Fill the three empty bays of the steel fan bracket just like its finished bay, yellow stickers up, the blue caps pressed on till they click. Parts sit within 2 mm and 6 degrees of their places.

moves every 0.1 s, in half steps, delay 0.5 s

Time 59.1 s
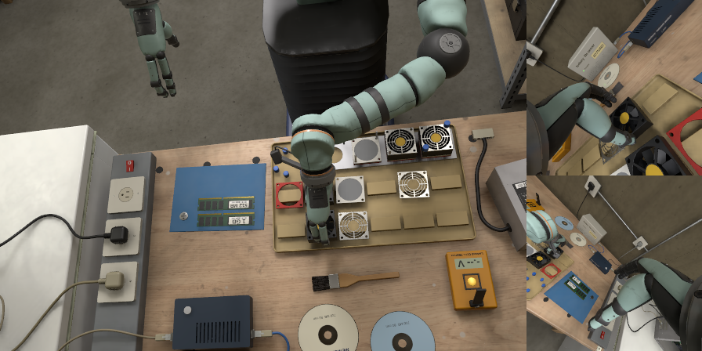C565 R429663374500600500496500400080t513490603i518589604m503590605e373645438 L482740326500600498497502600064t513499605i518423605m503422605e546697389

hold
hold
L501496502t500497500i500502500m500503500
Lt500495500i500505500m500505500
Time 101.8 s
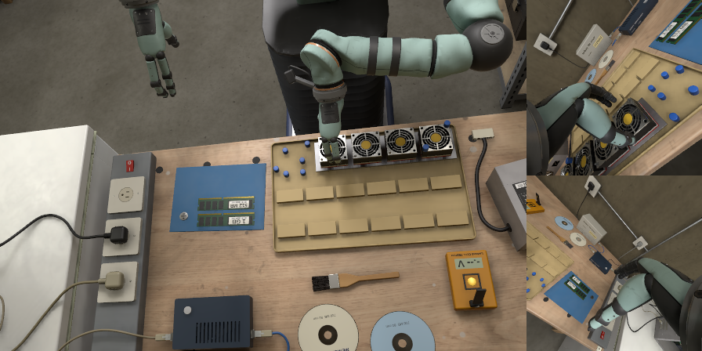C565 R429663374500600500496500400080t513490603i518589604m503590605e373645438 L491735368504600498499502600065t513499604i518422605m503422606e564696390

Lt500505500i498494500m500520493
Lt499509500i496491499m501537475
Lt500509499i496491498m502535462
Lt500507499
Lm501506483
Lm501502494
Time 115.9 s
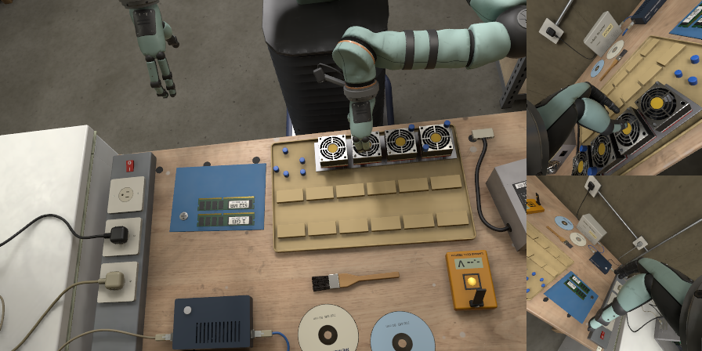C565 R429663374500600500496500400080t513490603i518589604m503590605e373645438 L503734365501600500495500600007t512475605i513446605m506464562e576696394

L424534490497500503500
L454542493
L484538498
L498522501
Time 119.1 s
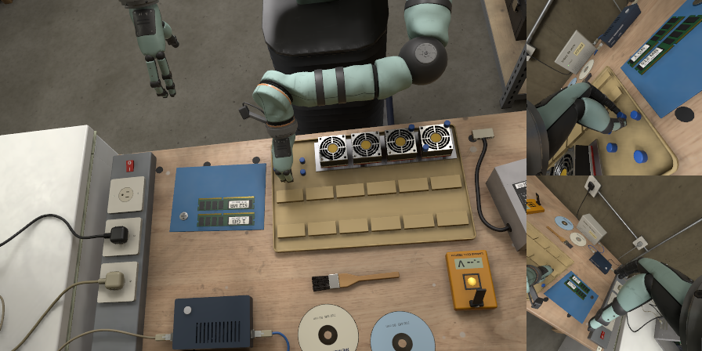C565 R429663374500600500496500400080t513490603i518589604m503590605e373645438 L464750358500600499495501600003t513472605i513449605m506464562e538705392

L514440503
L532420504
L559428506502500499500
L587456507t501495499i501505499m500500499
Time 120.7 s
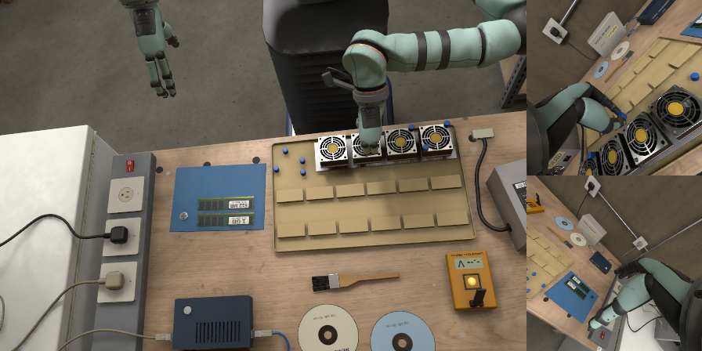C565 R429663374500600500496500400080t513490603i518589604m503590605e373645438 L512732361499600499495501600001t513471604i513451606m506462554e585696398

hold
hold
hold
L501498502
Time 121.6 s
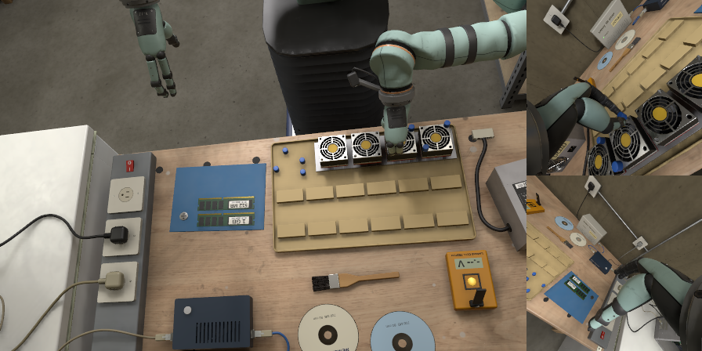C565 R429663374500600500496500400080t513490603i518589604m503590605e373645438 L522735361500600500495500600002t513471604i513451606m506462554e593699403

L501500502
L501504502
L501508502
L501508502
L501506502
hold
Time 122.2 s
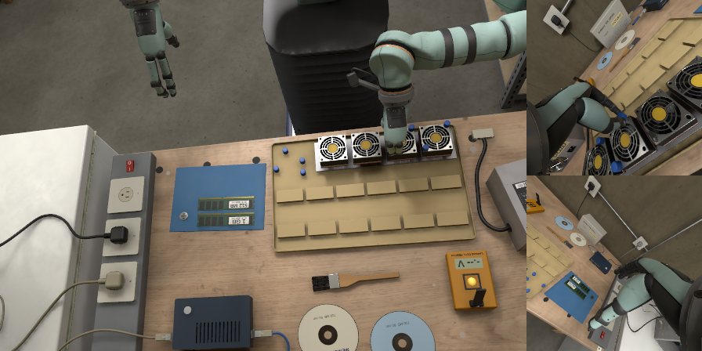C565 R429663374500600500496500400080t513490603i518589604m503590605e373646438 L521735362500600500495500600002t513471604i513451606m506462554e593699403

hold
hold
Lt501496499i501503499
Lt500501500i500501500
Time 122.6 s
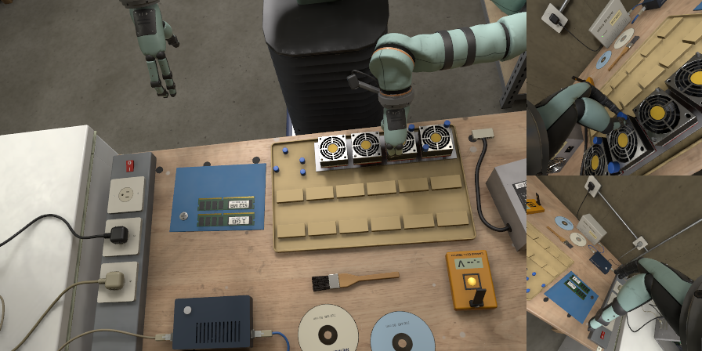C565 R429663374500600500496500400080t513490603i518589604m503590605e373646438 L522737361500600500495500600002t513471604i513451606m506462554e593700404

Li500499500
Lt500502500i500498500
Lt500502500i500498500
Lt500503500i499497500
Lt500502500i499497500m500500502
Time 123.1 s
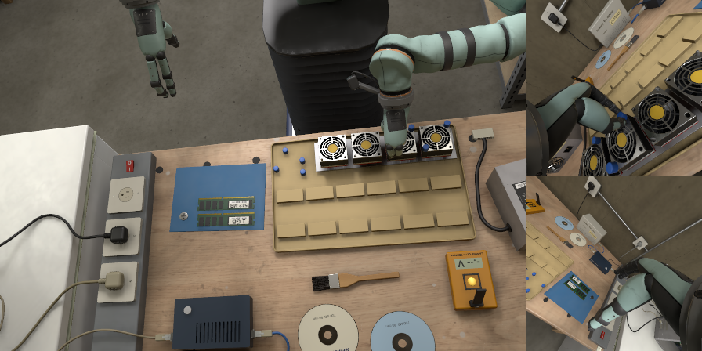C565 R429663374500600500496500400080t513490603i518589604m503590605e373646438 L522738361500600500495500600002t513471604i514451606m506462554e593701404

Lm500499503
Lm500501505
Lm500500503
L501492502
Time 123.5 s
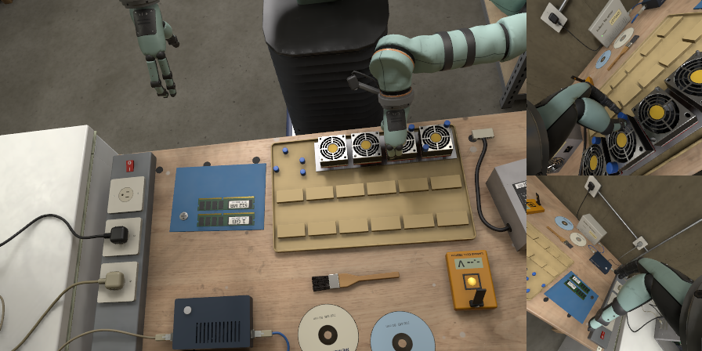C565 R429663374500600500496500400080t513490603i518589604m503590605e373646438 L522738361500600500495500600005t513474604i514449606m506462554e593701404

L499484503m499500502
L497478503
L498478501
L501484493m500500502
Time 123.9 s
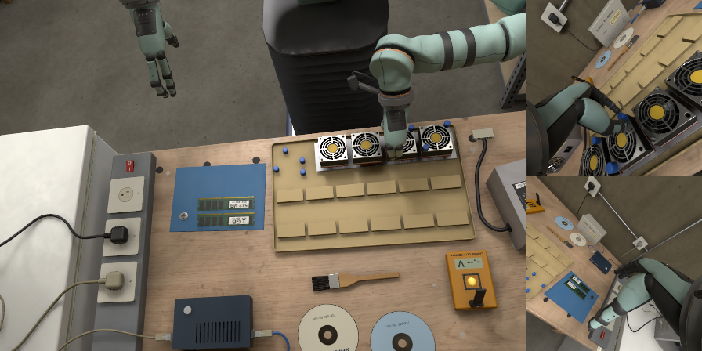C565 R429663374500600500496500400080t513490603i518589604m503590605e373646438 L522738361500600500495500600008t513475604i513446606m506463558e593701404

L503492481
L501500482
L501506491m500501501
L500510500
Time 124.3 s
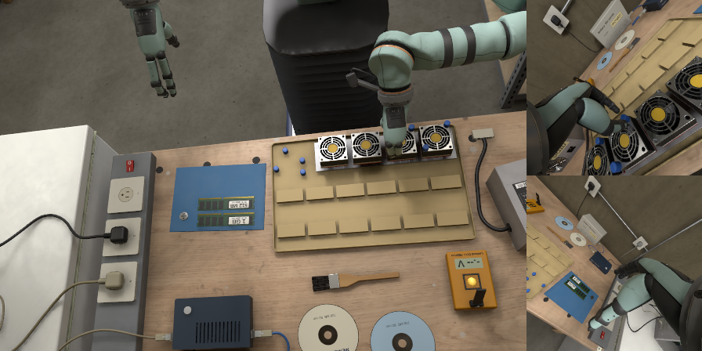C565 R429663374500600500496500400080t513490603i518589604m503590605e373646438 L521735362500600500495500600008t513475604i513446606m505463560e593699403

L501512502
L501510502
L501508502
L503500501
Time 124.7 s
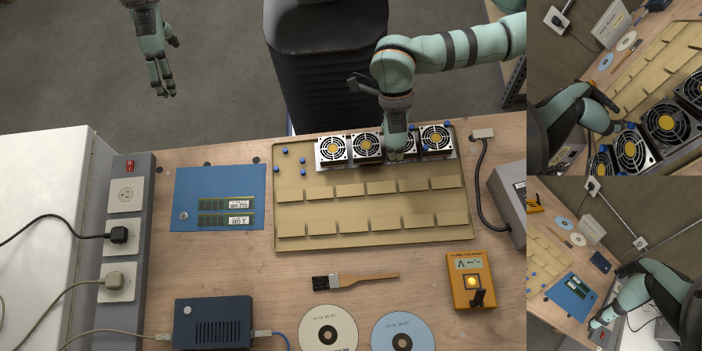C565 R429663374500600500496500400080t513490603i518589604m503590605e373646438 L521734358500600500495500600008t513475604i513446606m505463562e592698402

L503488501
L502482499
L501486502
hold
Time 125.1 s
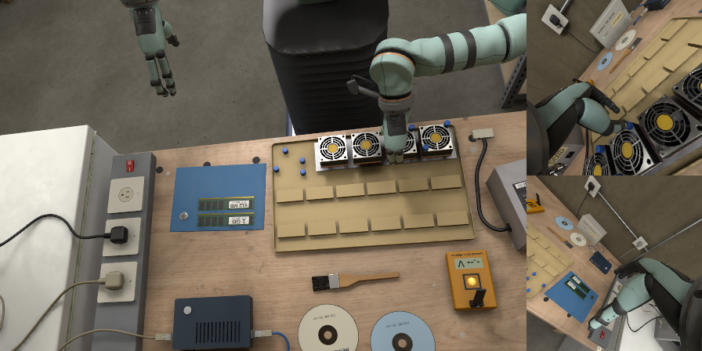C565 R429663374500600500496500400080t513490603i518589604m503590605e373645438 L521736358500600500495500600007t513475604i513446606m505464562e592700403

hold
hold
L479498502
L454498504
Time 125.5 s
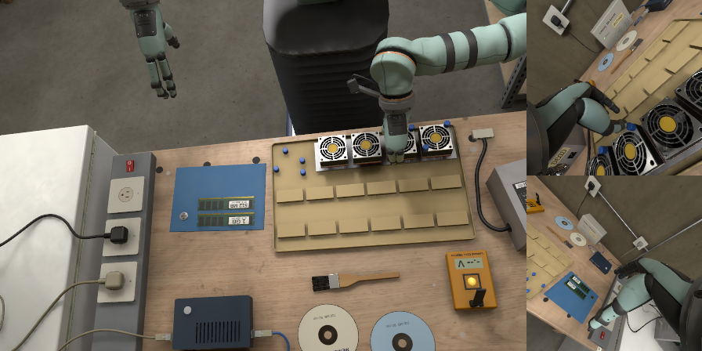C565 R429663374500600500496500400080t513490603i518589604m503590605e373646438 L521734357500600500495500600007t513475604i513446606m505464562e592699402

L429496506
L408496508
L398496510
L396496511
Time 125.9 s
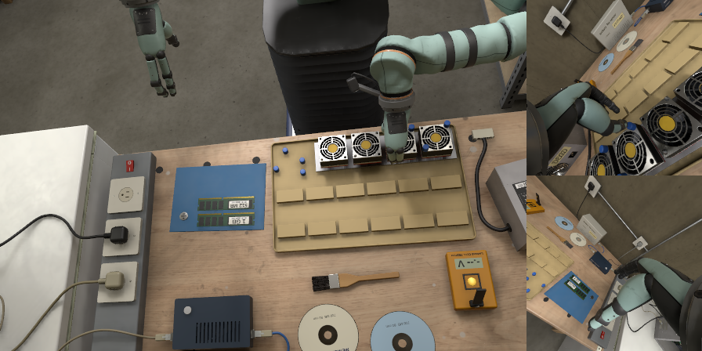C565 R429663374500600500496500400080t513490603i518589604m503590605e373645438 L521734358500600500495500600007t513475604i513446606m505464562e592698402

L398496510e400502479
L398496510e399504486
L398496510
L401500511
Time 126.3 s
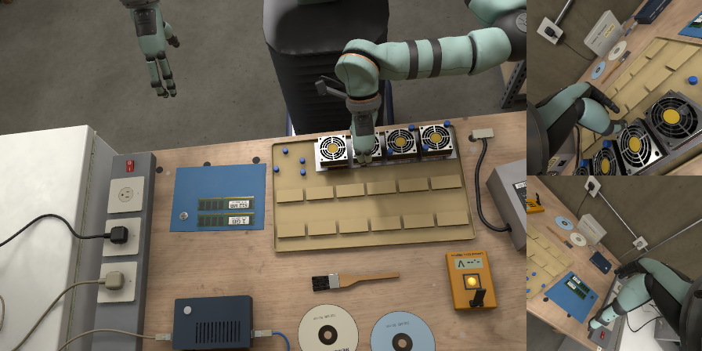C565 R429663374500600500496500400080t513490603i518589604m503590605e373645438 L503734359500600500495500600007t513475604i513446606m505464562e578698395

L404514510
L417532509
L448540506499500503500
L480540504
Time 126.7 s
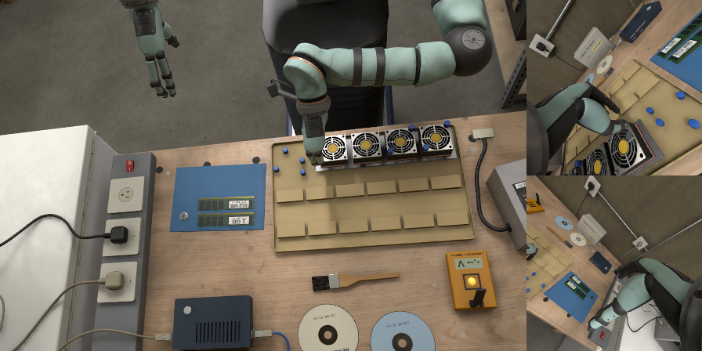C565 R429663374500600500496500400080t513490603i518589604m503590605e373645438 L480734360501600501495499600007t513475604i513446606m505464562e556698390

L496524502
L503506501
hold
hold
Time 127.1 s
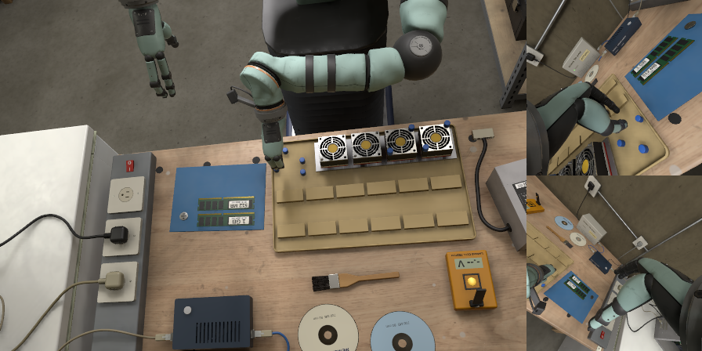C565 R429663374500600500496500400080t513490603i518589604m503590605e373645438 L460739362501600501495499600007t513475604i513446606m505464562e535699391

L502508504
L503518503498500501500
L503520501
L503520501
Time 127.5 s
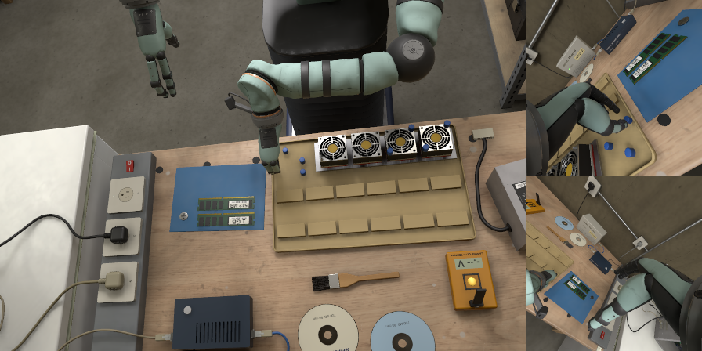C565 R429663374500600500496500400080t513490603i518589604m503590605e373645438 L458744362500600500495500600007t513475604i513446606m505464562e532702392

L503512503
hold
hold
hold
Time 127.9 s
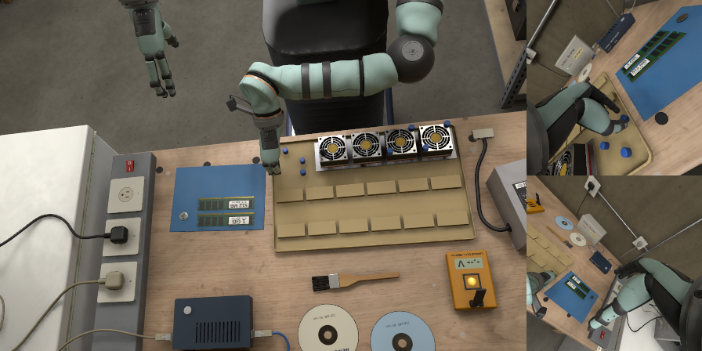C565 R429663374500600500496500400080t513490603i518589604m503590605e373645438 L458747362500600500495500600007t513475604i513446606m505464562e532703393

hold
Lt500495500i501506500
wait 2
Lt500497499i500505498
Lt501493498i501508497m500500498
Lm500500497
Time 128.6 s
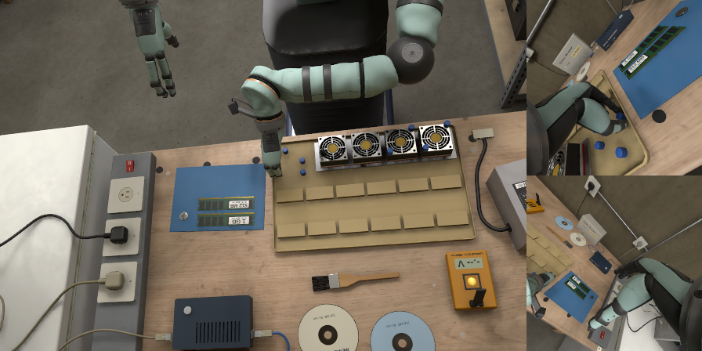C565 R429663374500600500496500400080t513490603i518589604m503590605e373645438 L458750362500600500495500600007t513475604i513446606m505464562e532705393

Lt501492498
L502494504m500500497
L502482504m500500497
L501460502i501507498
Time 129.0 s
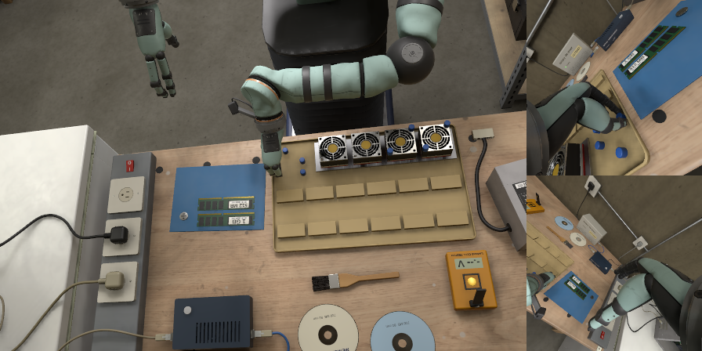C565 R429663374500600500496500400080t513490603i518589604m503590605e373645438 L458750362500600500495500600002t513472605i513450606m505464562e532705393

L512438504
L534420508500502500500m500500497
L562428513500504500500
L588458520500506500500
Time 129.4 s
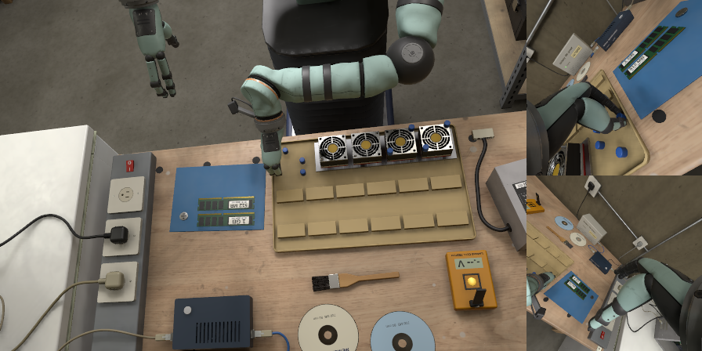C565 R429663374500600500496500400080t513490603i518589604m503590605e373645438 L458749362500600500495500600001t513472605i513451605m505464559e532705393

L605482523502506499500
L610492524502506499500
L610498524501508497500
L610500525503508497500
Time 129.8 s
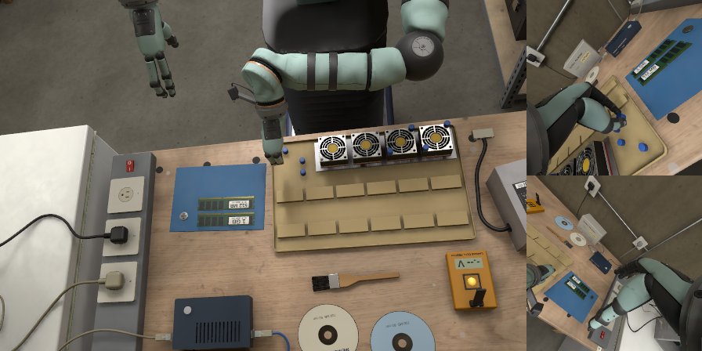C565 R429663374500600500496500400080t513490603i518589604m503590605e373645438 L463735363499600499496501600001t513471605i513451606m505463556e536699391

L610500524504506498500e610512534
L608502524502506499500e611518547
L594508522501506497500
L567518515501504497500
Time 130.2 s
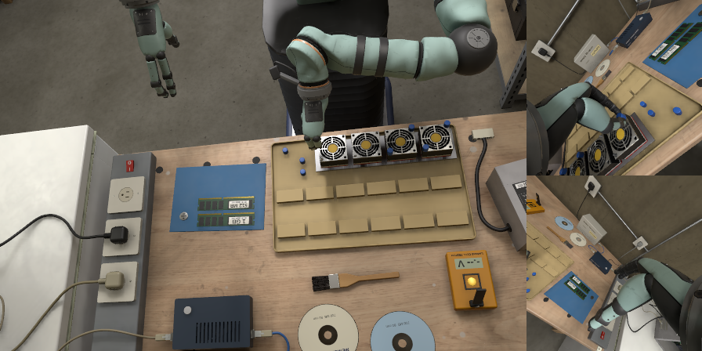C565 R429663374500600500496500400080t513490603i518589604m503590605e373645438 L485732367499600499502501600001t513471605i513451606m505463555e558697390

L536520509
L515510505
hold
hold
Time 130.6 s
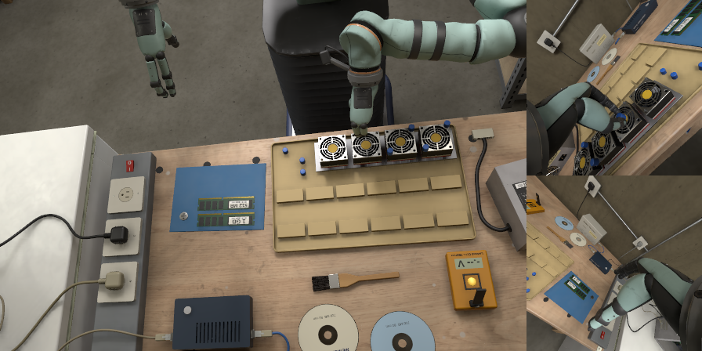C565 R429663374500600500496500400080t513490603i518589604m503590605e373645438 L509732373499600499507501600001t513471605i513451606m505464555e582699397

hold
L501498502
L500500500
L500504500
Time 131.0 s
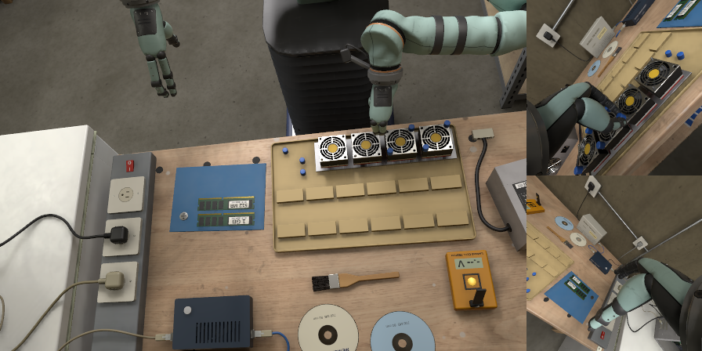C565 R429663374500600500496500400080t513490603i518589604m503590605e373645438 L516736374500600500508500600001t513471605i513451606m505464555e592702403

L499508503
L499508503
L501506502
hold
hold
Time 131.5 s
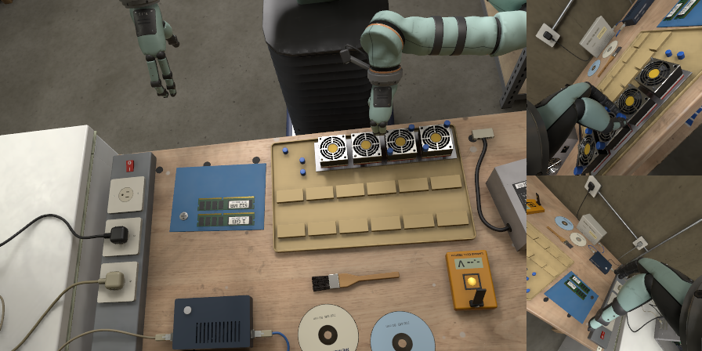C565 R429663374500600500496500400080t513490603i518589604m503590605e373645438 L516736374500600500508500600001t513471605i513451606m505464555e592702403

hold
Lt500496499i500503499
Lt500499500i500501500
Lt500501500i500499500
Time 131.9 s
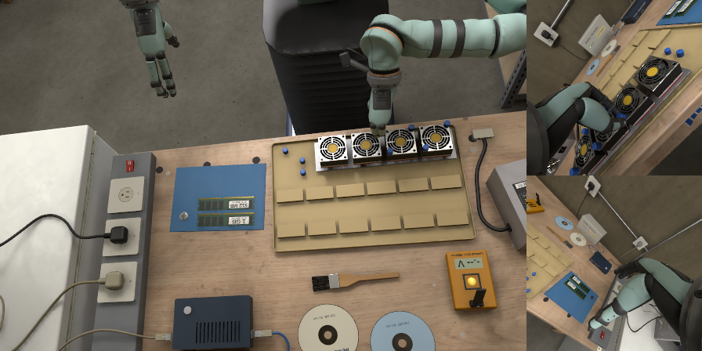C565 R429663374500600500496500400080t513490603i518589604m503590605e373645438 L515738374500600500508500600001t513471605i513451605m505464555e592703404

Lt500502500i500498500
Lt500502500i500498500
Lt500503500i500497500
Li499497500m500500501
Lt500501500m500500504
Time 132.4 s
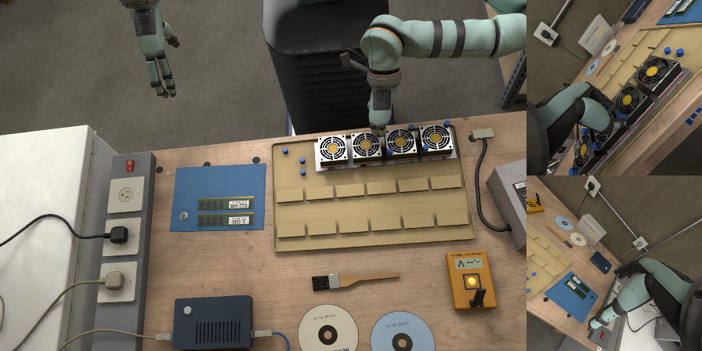C565 R429663374500600500496500400080t513490603i518589604m503590605e373645438 L515738374500600500508500600002t513472605i513451606m505464555e592703404

hold
hold
L501492502m500500502
L500482504m500500502
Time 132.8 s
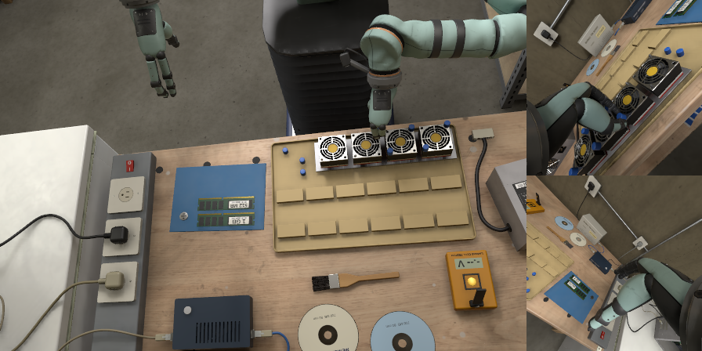C565 R429663374500600500496500400080t513490603i518589604m503590605e373645438 L516738374500600500508500600006t513474605i513449606m505464555e592703404

L500476504
L500478500m500500502
L499484492m500500502
L499492481
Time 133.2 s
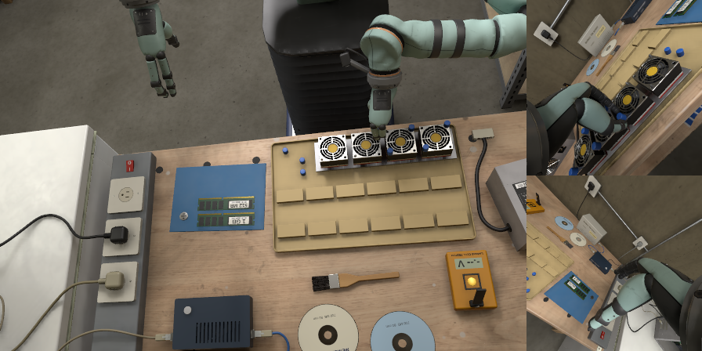C565 R429663374500600500496500400080t513490603i518589604m503590605e373645438 L516738374500600500508500600008t513476605i513446606m505464558e592703404

L499498481
L501506491
L500510500
L501512502m500500501
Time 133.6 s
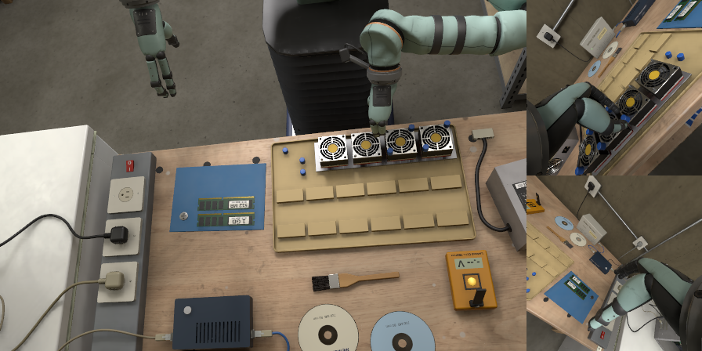C565 R429663374500600500496500400080t513490603i518589604m503590605e373645438 L515735374500600500508500600008t513475605i513446606m505464560e592700403

L502510504
L502508504
L501502502
L502488499
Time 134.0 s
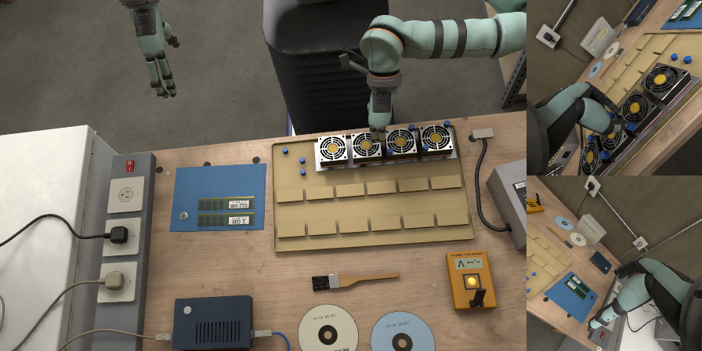C565 R429663374500600500496500400080t513490603i518589604m503590605e373645438 L515735370500600500508500600008t513475605i513446606m505464562e591701403

L502482499
hold
hold
hold
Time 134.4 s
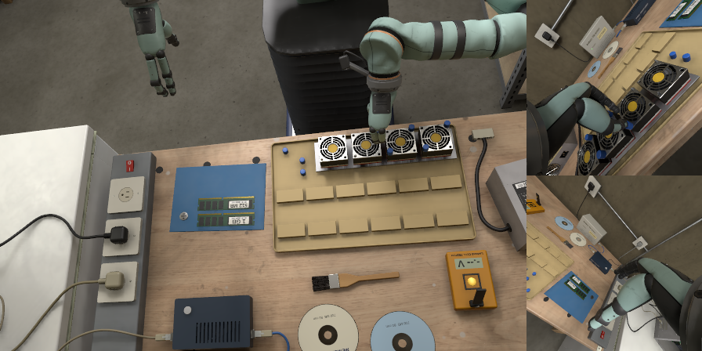C565 R429663375500600500496500400080t513490603i518589604m503590605e373645438 L515736370500600500508500600007t513474604i513446606m505464562e591702403

hold
L478498498500504500500
L451498497500508500500
L426496494500508500500
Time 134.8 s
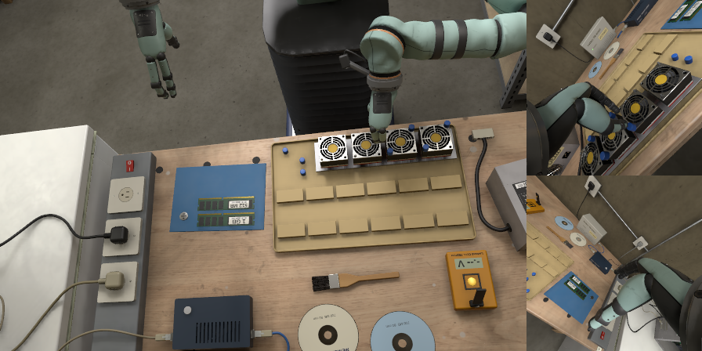C565 R429663374500600500496500400080t513490603i518589604m503590605e373645438 L515734370500600500508500600007t513475605i513446606m505464562e591700402

L404496493498508501500e410512462
L393496493498508501500e401512465
L393500493498508501500e400510474
L400512494498508501500e405516485
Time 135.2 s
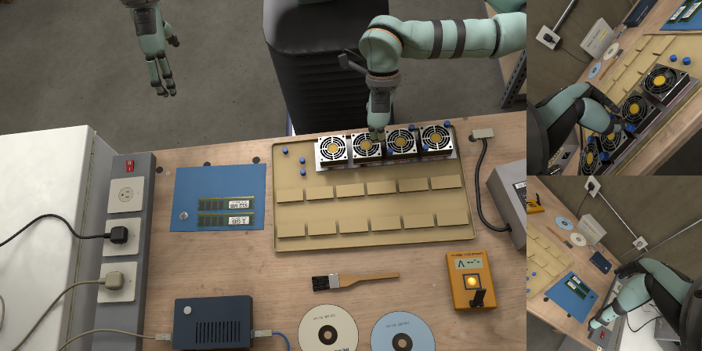C565 R429663374500600500496500400080t513490603i518589604m503590605e373645438 L513734370500600500510500600008t513475605i513446606m505464562e589701401

L412530496498508501500
L443540498
L476542499
L496526500
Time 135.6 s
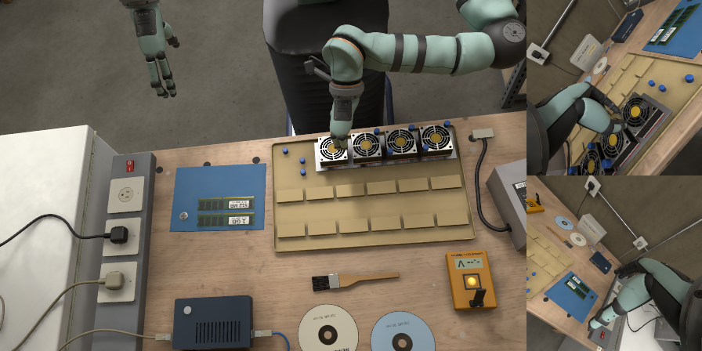C565 R429663374500600500496500400080t513490603i518589604m503590605e373645438 L493734368501600500516500599008t513475605i513446606m505464562e571702393

hold
L503498503
hold
L501498502
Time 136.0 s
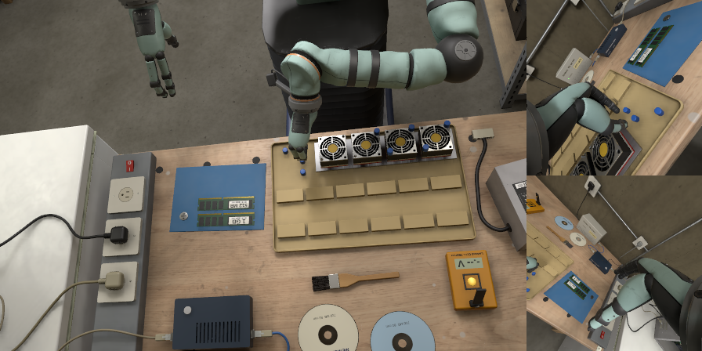C565 R429663374500600500496500400080t513490603i518589604m503590605e373645438 L474740366501600500520500598008t513475605i513446606m505464562e553706392

L503506501
L503516501501502502500
L503522501
L503522503
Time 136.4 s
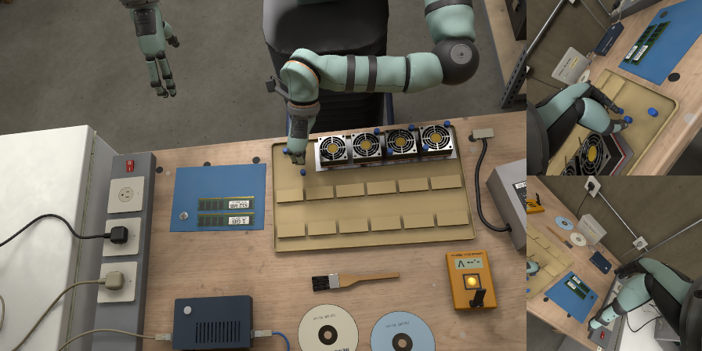C565 R429663374500600500496500400080t513490603i518589604m503590605e373645438 L473744366500600499521501598008t513475605i513446606m505464562e553709392

L502512504
hold
hold
hold
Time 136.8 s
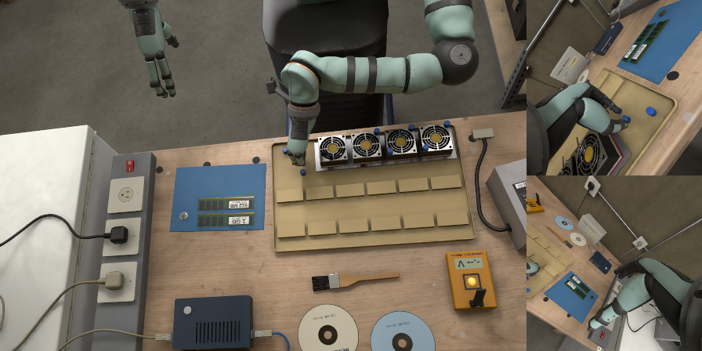C565 R429663374500600500496500400080t513490603i518589604m503590605e373645438 L473746366500600499521501598008t513475605i513446606m505464562e553710393

Lt500496500i501504500
Lt500494499i501506499m500500499
Lt500497500i500504500m500499500
Lt500498499i500503499
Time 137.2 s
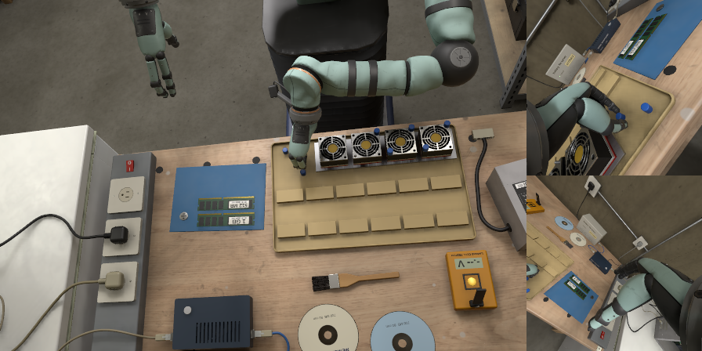C565 R429663374500600500496500400080t513490603i518589604m503590605e373645438 L473750366500600499521501598008t513475605i513446606m505464562e553712394

Lt501494498i501507498m500500499
Lt500493498m500500497
Lt501493498
L501494502i501506498m500500497
L501482502m500500497
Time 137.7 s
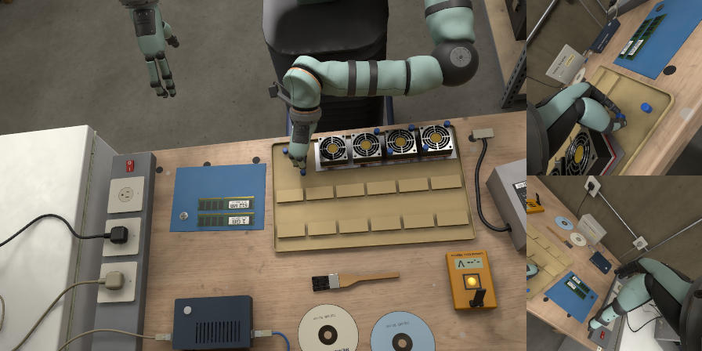C565 R429663374500600500496500400080t513490603i518589604m503590605e373645438 L473750366500600500521501598003t513472605i513450606m505464562e553712394

L501464502
L511442500
L525422498m500500497
L550428496
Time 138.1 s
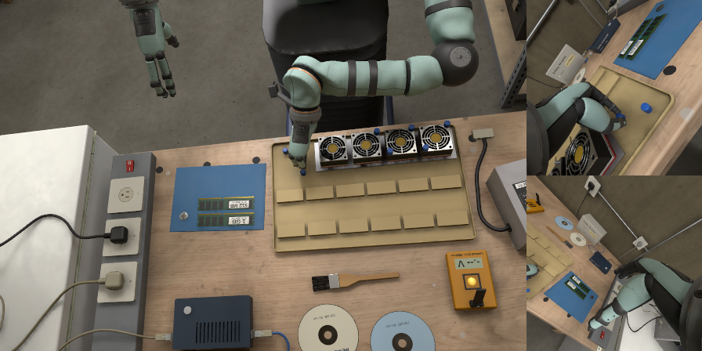C565 R429663374500600500496500400080t513490603i518589604m503590605e373645438 L473750366500600500521501598002t513471604i513451605m506463560e553712394

L579454491
L594478487
L600494486
L587508490
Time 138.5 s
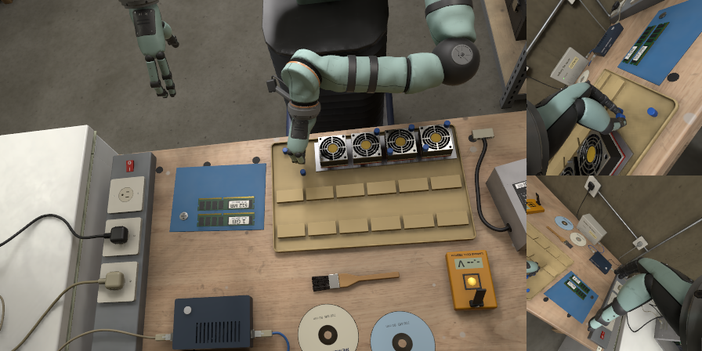C565 R429663374500600500496500400080t513490603i518589604m503590605e373645438 L474743366500600499521501598002t513471604i513451605m506463557e554708392

L558518493
L531516496499498498500
L513506499
hold
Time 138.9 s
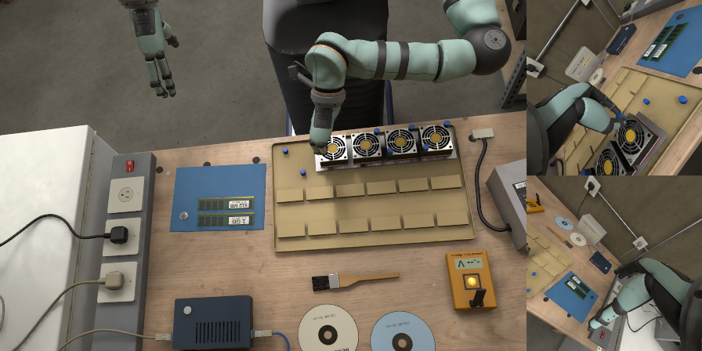C565 R429663374500600500496500400080t513490603i518589604m503590605e373645438 L489732363499600499521501598002t513471604i513451605m506463555e568703393

hold
hold
L501500502502500499500
L499502503
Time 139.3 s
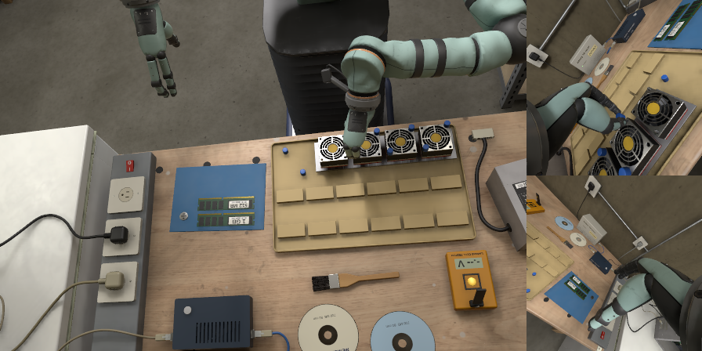C565 R429663374500600500496500400080t513490603i518589604m503590605e373645438 L503735361500600499521501598002t513471604i513451605m506463555e580705398

L500504504
L502508504
L501508502
L501506502
